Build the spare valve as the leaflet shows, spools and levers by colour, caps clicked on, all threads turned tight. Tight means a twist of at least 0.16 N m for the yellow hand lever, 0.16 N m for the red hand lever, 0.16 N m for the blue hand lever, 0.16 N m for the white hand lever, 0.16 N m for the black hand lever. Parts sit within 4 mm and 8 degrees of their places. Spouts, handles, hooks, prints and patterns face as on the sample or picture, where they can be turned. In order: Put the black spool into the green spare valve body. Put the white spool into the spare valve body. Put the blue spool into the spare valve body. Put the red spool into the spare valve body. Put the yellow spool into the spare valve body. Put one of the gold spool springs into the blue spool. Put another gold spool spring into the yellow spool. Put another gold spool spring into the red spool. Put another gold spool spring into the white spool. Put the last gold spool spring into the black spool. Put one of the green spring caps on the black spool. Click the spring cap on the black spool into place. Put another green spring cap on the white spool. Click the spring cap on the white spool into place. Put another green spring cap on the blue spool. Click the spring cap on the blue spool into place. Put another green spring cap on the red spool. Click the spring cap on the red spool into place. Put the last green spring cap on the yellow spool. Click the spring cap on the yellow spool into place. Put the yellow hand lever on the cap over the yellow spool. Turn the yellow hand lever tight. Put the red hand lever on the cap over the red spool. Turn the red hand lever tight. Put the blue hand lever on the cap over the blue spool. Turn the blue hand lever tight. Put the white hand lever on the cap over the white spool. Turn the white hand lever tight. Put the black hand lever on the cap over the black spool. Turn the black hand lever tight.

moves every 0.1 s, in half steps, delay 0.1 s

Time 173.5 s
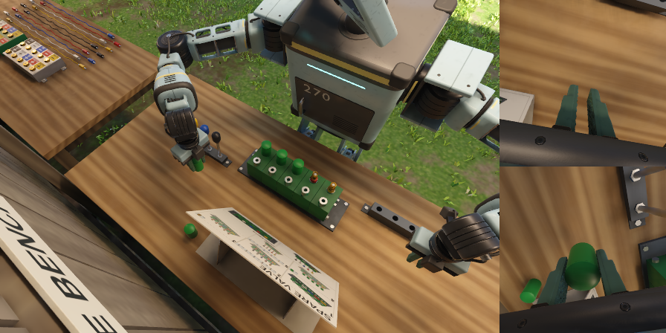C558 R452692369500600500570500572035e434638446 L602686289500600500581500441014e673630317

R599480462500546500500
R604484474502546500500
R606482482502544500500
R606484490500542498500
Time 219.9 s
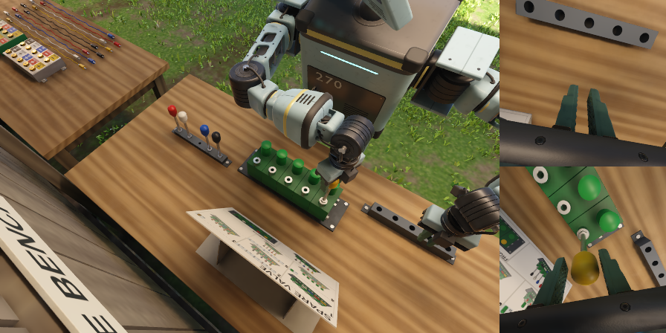C558 R551670339500600500572500570042e495626391 L613686303500600500580500441014e684630330

R500500500498386500500
R498500500498386500500
R500500500498386500500e500498502
R500500500498384500500
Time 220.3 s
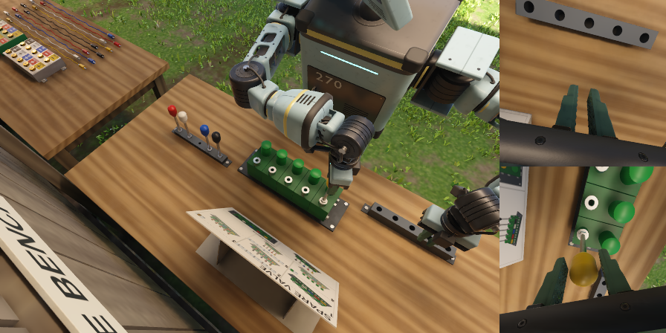C558 R551670339500600500494500600042e495626391 L613686303500600500580500441014e684630330

R500500500498386500500
R500502500500384500500
R500498500498384500500e498494500
R500500500498386500500
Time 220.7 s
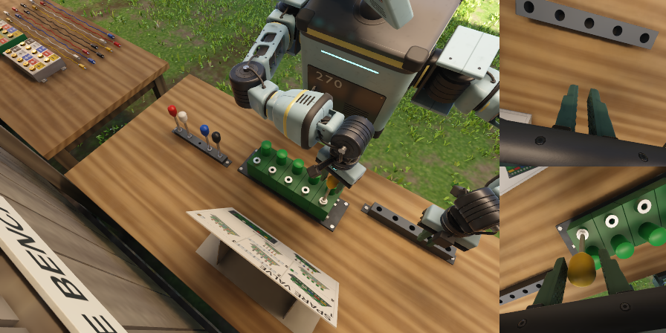C558 R551670339500600500426500568042e495627391 L613686303500600500580500441014e684630330

R500500500498386500500
R500500500498400500460
R500500500500480500460
R500500500502566500464e500496500
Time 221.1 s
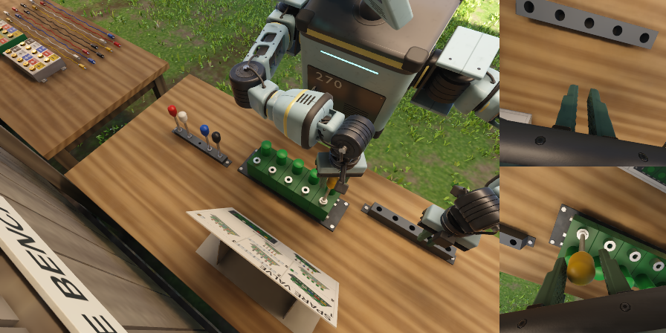C558 R551670339500600499400500491031e495627391 L613686303500600500580500441014e684630330

R496500498502606500500
R496500498502614500500
R496500498502616500500e500498500
R496500500502614502500
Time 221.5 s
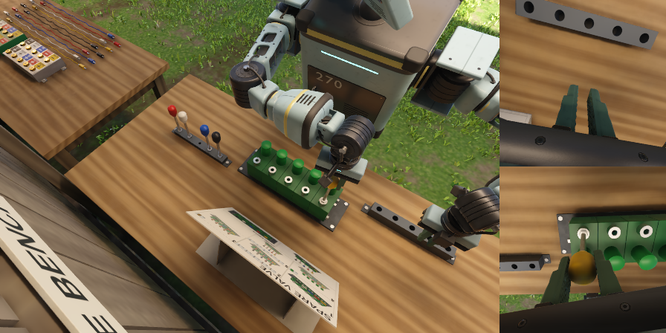C558 R551670339501600500415501553030e495627391 L613686303500600500580500441014e684630330

R496500500502614502500
R496500500504614502500e500498500
R496500500504614500500
R496500500504614500500
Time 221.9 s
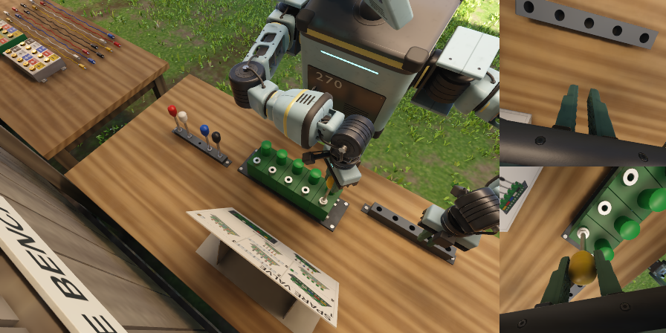C558 R551670339501600499494501600030e495626391 L613686303500600500580500441014e684631330

R496500500504614500500e504496498
R496500500506614500500
R496500500506616500500
R496500500504612500500
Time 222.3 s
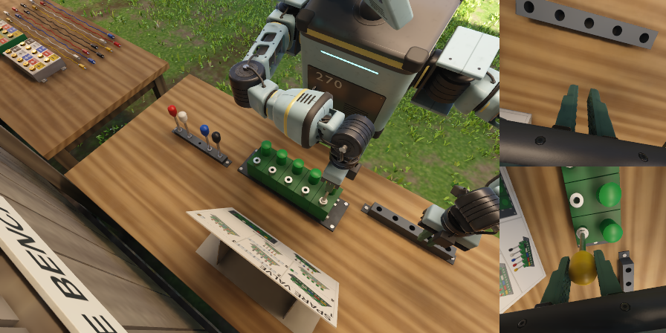C558 R551670339500600499564501577030e495626391 L613686303500600500580500441014e684630330

R496500500504614500500e500498500
R496500500504614498500
R496500500502614498500
R496500500502614498500
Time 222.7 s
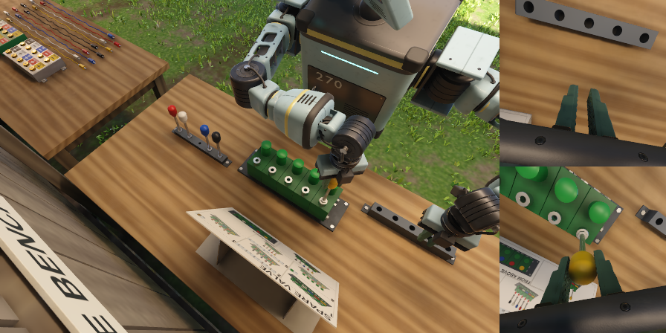C558 R551670339500600500600500504030e495626391 L613686303500600500580500441014e684630330

R496500500502614498500e496498502
R496500500502614500500
R496500500502614500500
R496500500502614500500
